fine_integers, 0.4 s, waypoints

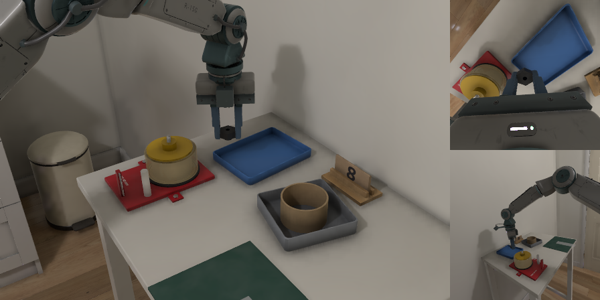R 675 47 939, 0 -1 -100, 78 -62 0, 30. Base. Camera 159 -698 1457, 48 70 -53, 81 -58 -4
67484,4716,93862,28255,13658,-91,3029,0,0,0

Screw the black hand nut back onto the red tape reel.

64385,5900,95634,24594,19528,-137,2042,-2,1,-2
